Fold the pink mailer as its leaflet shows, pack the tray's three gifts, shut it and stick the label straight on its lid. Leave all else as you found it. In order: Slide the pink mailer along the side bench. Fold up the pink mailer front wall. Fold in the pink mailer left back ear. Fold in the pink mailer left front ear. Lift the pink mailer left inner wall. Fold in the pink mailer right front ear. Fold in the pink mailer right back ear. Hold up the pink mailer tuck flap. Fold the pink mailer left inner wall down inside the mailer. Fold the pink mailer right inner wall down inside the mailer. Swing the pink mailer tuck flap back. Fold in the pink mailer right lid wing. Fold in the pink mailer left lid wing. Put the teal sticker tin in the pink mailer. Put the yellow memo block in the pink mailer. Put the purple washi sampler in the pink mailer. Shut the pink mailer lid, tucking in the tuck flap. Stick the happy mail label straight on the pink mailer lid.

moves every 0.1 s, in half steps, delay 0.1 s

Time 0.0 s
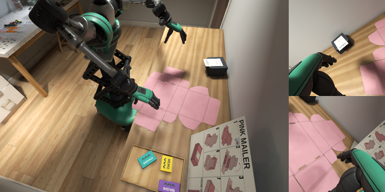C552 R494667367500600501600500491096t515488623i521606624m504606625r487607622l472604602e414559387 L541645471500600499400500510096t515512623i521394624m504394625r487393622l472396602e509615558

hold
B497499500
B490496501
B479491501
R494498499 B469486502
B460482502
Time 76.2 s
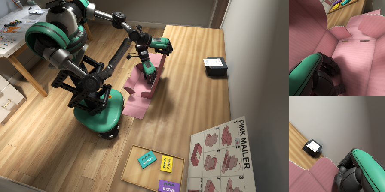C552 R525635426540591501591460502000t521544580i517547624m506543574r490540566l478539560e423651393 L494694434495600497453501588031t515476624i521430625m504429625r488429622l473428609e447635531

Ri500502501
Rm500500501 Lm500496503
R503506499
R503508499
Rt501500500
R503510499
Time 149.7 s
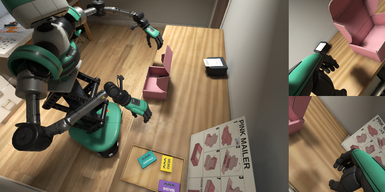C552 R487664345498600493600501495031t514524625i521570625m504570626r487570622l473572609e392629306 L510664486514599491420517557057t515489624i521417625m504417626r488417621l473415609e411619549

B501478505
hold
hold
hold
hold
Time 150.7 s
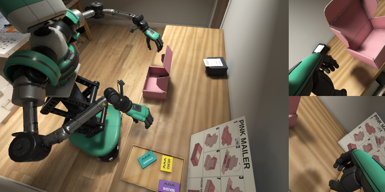C552 R488664339498600493600501496031t514524625i521570625m504570626r487570622l473572609e394629297 L509664480514599491419517556057t515489624i521417625m504417626r488417621l473415609e410619540

R502502492500506500500t501494500i500506500m500505500r500506500l500506500
R504506481501514498500t501489500i500511500m500511500r500511500l500509500
R504512470501526498500t500484500i500516500m500516500r500516500l500516500
R506516462501532498500t500487500r500513500l501510500
R506518457501536498500i500507500
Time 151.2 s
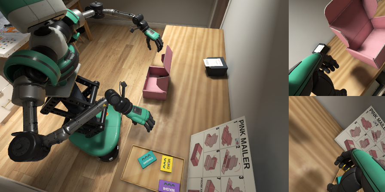C552 R489666334498600494598501481060t515510625i521585625m504585626r487585622l473588610e393629297 L509664480514599490419517556057t515489624i521417625m504417626r488417621l473415609e410619540

R506518457501538498500l500502499
R507518456502538497500i500501500
R509518457501538498500
R509516457501536498500
R508516458501536498500l500499501
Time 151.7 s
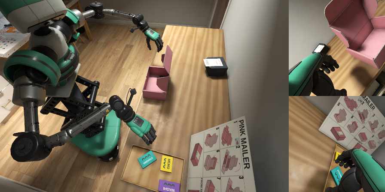C552 R491670324498600496589500454066t515506625i521587625m504587626r487588622l473589609e394631297 L509664480514599490419517556057t515489624i521417625m504417626r488417621l473415609e410619540

R507518456501538498500l500500501
R507518456501538498500
R506518457502538497500
R507516456502536497500
R509516457501536498500
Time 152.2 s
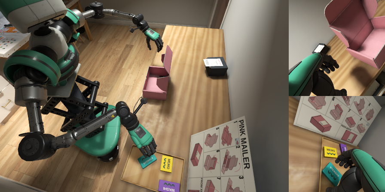C552 R492675314499600499569500428066t515506625i521587625m504587626r487588622l473588610e396635299 L509664481514599490419517556057t515489624i521417625m504417626r488417621l473415609e410619540

R508516458501536498500
R506514466501530498500
R503510474501522498500
hold
hold
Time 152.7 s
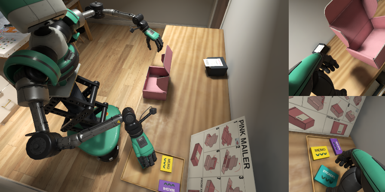C552 R494678305500600501549500413066t515506625i521587625m504587626r487588622l473587610e399639302 L509664481514599490419517556057t515489624i521417625m504417626r488417621l473415609e410619540

hold
R501510498
R499522497
R499540497
R499550497
R498548499
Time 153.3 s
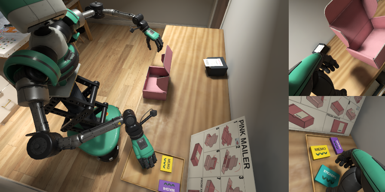C552 R494682305500600500549500413066t515506625i521587625m504587626r487588622l473587610e399640303 L509664481514599490419517556057t515489624i521417625m504417626r488417621l473415609e410619540

R498534499
R500516500
R500506500
hold
hold
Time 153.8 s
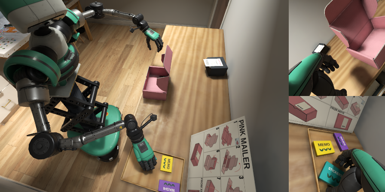C552 R494690304500600500549500413066t515506625i521587625m504587626r487588622l473587610e398642304 L509664481514599490419517556057t515489624i521417625m504417626r488417621l473415609e410619540

R500500500e500492496
R500506500
R500510500
R500514500
R498512499
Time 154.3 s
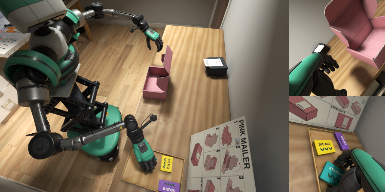C552 R494692304500600500549500413066t515506625i521587625m504587626r487588622l473587610e398642303 L509664481514599490419517556057t515489624i521417625m504417626r488417621l473415609e410619540

R498512499
R500512500
R500512500
R500510500
R500498500m500501500
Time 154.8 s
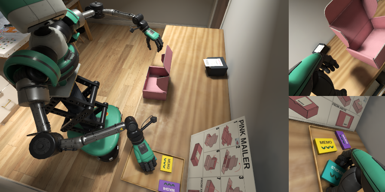C552 R494694304500600500549500413066t515506625i521587625m504586625r487588622l473587610e398643304 L509664481514599490419517556057t515489624i521417625m504417626r488417621l473415609e410619540

R500498500
hold
hold
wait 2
R498498499500498500500t500502500i500496500m500496500r500496500l499499499
Rt500503500i500495500m500495500r500495500l499498499
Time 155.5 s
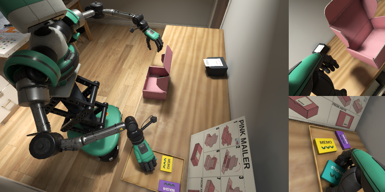C552 R494694304500600500549500413066t515506625i521587625m504587625r487588622l473587610e398643304 L509664481514599490419517556057t515489624i521417625m504417626r488417621l473415609e410619540

Ri500495500m500495500
Rt500503500i500495500m500495500r500495500l500500499
Rt500503500i500495500m500495500r500495500l500497500
Rt500503500i500495500m500495500r500495500l500495500
Rt500504500i500495500m500495500r500495500
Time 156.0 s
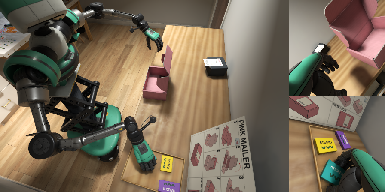C552 R494694304500600500550500413054t515510625i521579625m504579625r487580622l473584609e398642303 L509664481514599490419517556057t515489624i521417625m504417626r488417621l473415609e410619540

Rt500504500i500495500m500495500r500495500l500496500
Rt500504500i500501500m500498500r500495500l500495500
R500496500i500498500r500495500l500494500
R500486500t500509499i500496499m500499499r500499500l500495500
R500472500t500515498i500492499m500497499r500498499
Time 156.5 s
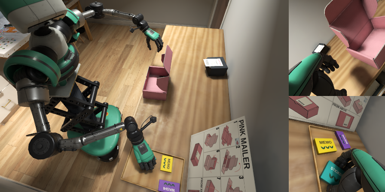C552 R494694304500600500550500413050t516512625i521577626m504576626r487575622l473576609e398642303 L509664481514599490419517556057t515489624i521417625m504417626r488417621l473415609e410619540

R500452500r501498499
R500438500t500516498i500491499m500494499l500497500
R500442500
R500458500r500498500
R500478500
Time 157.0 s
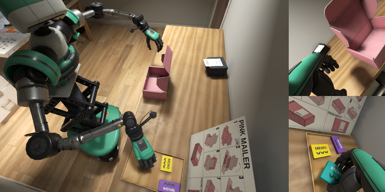C552 R494683304500600500550500413047t516514625i521576625m504576625r488575622l473572609e398639302 L509664481514599490419517556057t515489624i521417625m504417626r488417621l473415609e410619540

hold
hold
hold
R497498512500492500500
R494496527500484500500
R491492543500474500500
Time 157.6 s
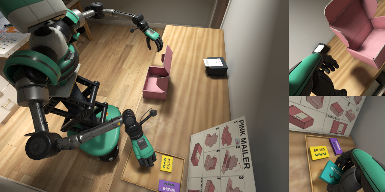C552 R494680305500600500551500414047t516513625i521576625m504576625r487575622l473571609e399639302 L509664480514599490419517556057t515489624i521417625m504417626r488417621l473415609e410619540

R491490555500466500500
R492488562500462500500
R491488564502460501500
R489488563502460501500
R490486561502460501500t499515498m501495499r500497499
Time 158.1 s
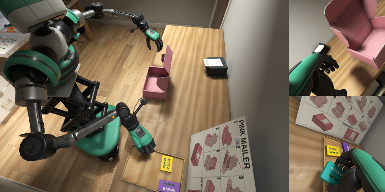C552 R492678318500600500573500432047t516513625i521576625m504576625r487575622l473571609e395637300 L509664481514599490419517556057t515489624i521417625m504417626r488417621l473415609e410619540

R489488563500460500500
R491488564500460500500e497488494
R489490563502462501500
R492488562502462501500
R491488564502460501500
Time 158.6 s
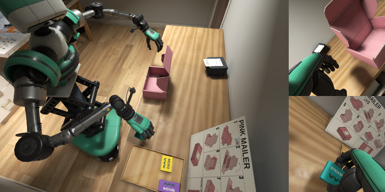C552 R490675334500600499592500461047t516513625i521576625m504575625r487575621l473571609e394634298 L509664481514599490419517556057t515489624i521417625m504417626r488417621l473415609e410620540

R491488564500460500500
R489488563502460501500
R489488563503460499500
R490488561503462499500
R491488564500462500500
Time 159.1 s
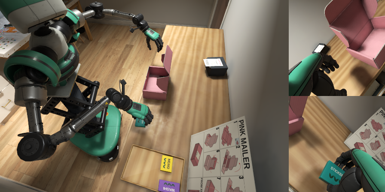C552 R487672350500600500600500494047t516513625i521576626m504575625r487575621l473571609e395635299 L509664481514599490419517556057t515489624i521417625m504417626r488417621l473415609e410620540

R491488564500460500500
R491488564500460500500
R490488561502460501500
R489488563502462501500
R492488562502462501500
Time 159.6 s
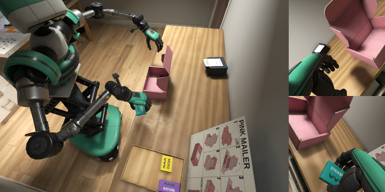C552 R485669365500600499596500528047t516513625i521576625m504575625r487575621l473571609e400639302 L509664481514599491419517556057t515489624i521417625m504417626r488417621l473415609e410620540

R493488565500460500500
R496490571500462500500
R501490583501464498500
R509492597503466499500
R514494600502468501500m500495499r501498500
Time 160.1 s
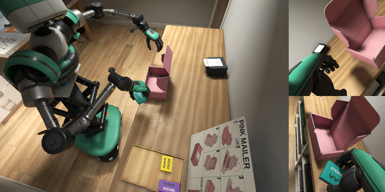C552 R484667383500600500582500557047t516513625i521576626m504575625r487575621l473571609e409644309 L509664480514599491419517556057t515489624i521417625m504417626r488417621l473415609e410620540

R515496587500474500500
R510498563500480500500
R504498533
R500496512
hold
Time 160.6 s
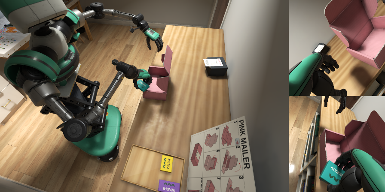C552 R487666402499600500568501573047t515513625i521576626m504575625r488575622l473571609e422647322 L509664481514599490419517556057t515489624i521417625m504417626r488417621l473415609e410620540

hold
R500500500
R507502508500498500500
R514504524500494500500
R526506547500490500500
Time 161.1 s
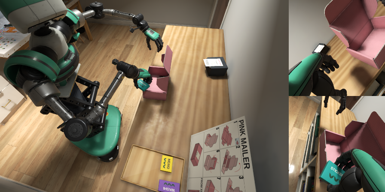C552 R487666403499600500568500573047t515513625i521576626m504575625r488575622l473571609e422647322 L509664481514599490419517556057t515489624i521417625m504417626r488417621l473415609e410620540

R538508570501486498500
R551512584501484498500e550492573
R560520585501486498500
R563532571
R559548557
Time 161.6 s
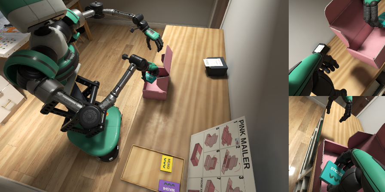C552 R499670421499600500559500581047t515513625i521576626m504576625r488575622l473571609e432647337 L509664481514599491419517556057t515489624i521417625m504417626r488417621l473415609e410619540

R550564538
R535582520
R520588505
R510578499
R504556498
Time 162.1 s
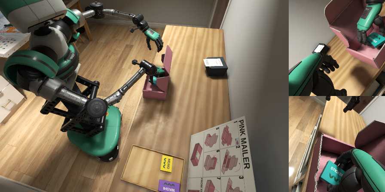C552 R508687427499600500559500581047t515513625i521576626m504576625r488575622l473571609e435649350 L509664481514599490419517556057t515489624i521417625m504417626r488417621l473415609e410619540

R500534500
R500516500
hold
hold
hold
Rt500508499i500496499m500497499r500499500
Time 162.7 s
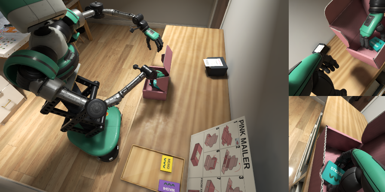C552 R509694427500600501559499581048t515513625i521576625m504575625r488575622l473571609e434652351 L509664481514599490419517556057t515489624i521417625m504417626r488417621l473415609e410619540

Rt500499500i500499500m500499500r500499500
Ri500501500m500501500r500501500l500501500
Rt500499500i500502500m500502500r500502500l500502500
Rt500499500i500503500m500503500r500503500l500503500
R500500500t500498500i500503500m500503500r500504500l500504500
Rt500493500i500509500m500509500r500510500l500513500
Rt500496500i500509500m500509500l500515500
Ri499509500m500509500
Rt500501500i499502500m500506500
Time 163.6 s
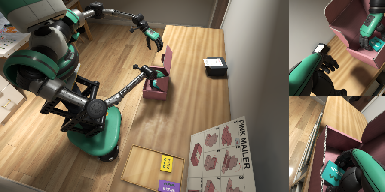C552 R509694427500600501559500581063t515506625i522585626m504584625r488585622l473584610e434652351 L509664481514599490419517556057t515489624i521417625m504417626r488417621l473415609e410619540

R497488501
R496468500i500498500
R491436499m500499500
R488408497m500497500
R475400488
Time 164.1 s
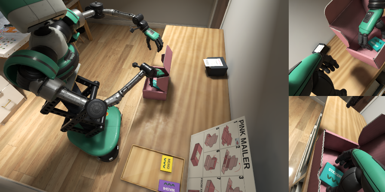C552 R508688427500600501559499581066t515507625i521586626m504590625r488587622l473589609e434651349 L509664481514599490419517556057t515489624i521417625m504417626r488417621l473415609e410619540

R460412470
R442436448499500502500
R435454428499504502500e470496420
R432470413499510502500e455498410
R439482401499518502500e444496405
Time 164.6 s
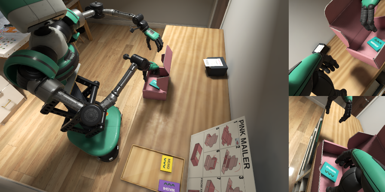C552 R497669418501600500560499580064t515507625i521586626m504587625r488587622l473589609e432647337 L509664481514599490419517556057t515489624i521417625m504417626r488417621l473415609e410619540

R450490395499522502500
R461496388499528502500
R472500385499530502500
R482504383501534503500
R495508384501534503500t500496500i500504500m500504500r500504500l500504499
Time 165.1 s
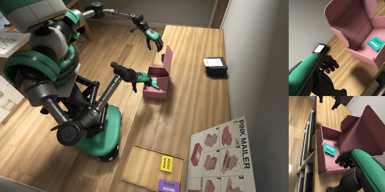C552 R486666392501600500575499566064t515507625i521586626m504587625r488587622l473589609e416645315 L509664481514599490419517556057t515489624i521417625m504417626r488417621l473415609e410619540

R515512386499534502500
R530514388497532501500m500503500
R539516391497532501500
R544516391500532500500
R546516392500532500500
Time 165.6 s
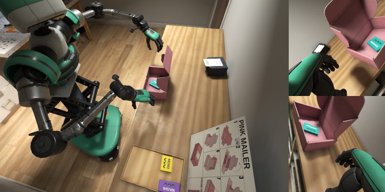C552 R489669364500600500590500543072t515504625i521590626m504590625r488591622l473591609e402638303 L509664481514599490419517556057t515489624i521417625m504417626r488417621l473415609e410619540

R544516391498532499500
R546516392498530499500
R544516391498532499500
R546516392500532500500
R545516394498532499500
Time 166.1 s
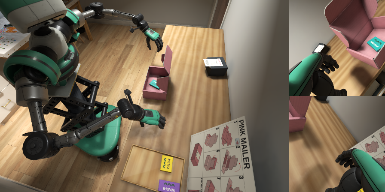C552 R501673337500600500599500517072t515504625i521590626m504590625r488591622l473591609e399636301 L509664481514599490419517556057t515489624i521417625m504417626r488417621l473415609e410619540

R545516394498530499500
R543514393498532499500
R546514392498532499500
R541514404498528499500
R531512426498522499500
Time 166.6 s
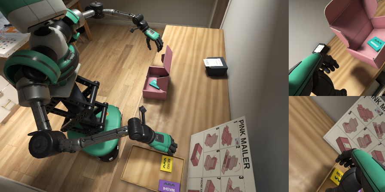C552 R511677310499600501599501489072t515503625i521590626m504590625r488591622l473591609e404637303 L509664481514599490419517556057t515489624i521417625m504417626r488417621l473415609e410619540

R520506454498514499500
R509502480
hold
hold
hold
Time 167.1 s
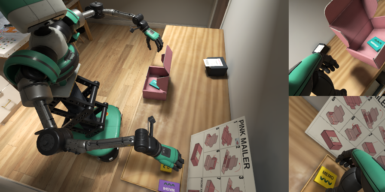C552 R516679299500600500598500479072t515503625i521590626m504590625r488591622l473591609e408638306 L509664481514599490419517556057t515489624i521417625m504417626r488417621l473415609e410619540

R500512500
R500526500
R499544502
R499552502
R497552501
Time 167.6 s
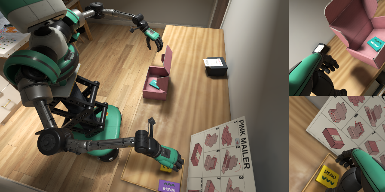C552 R516683299500600500598500479072t515503625i521590626m504590625r488591622l473591609e408639306 L509664481514599490419517556057t515489624i521417625m504417626r488417621l473415609e410619540

R498544499
R500530500
R500522500e500500500
R500510500
hold
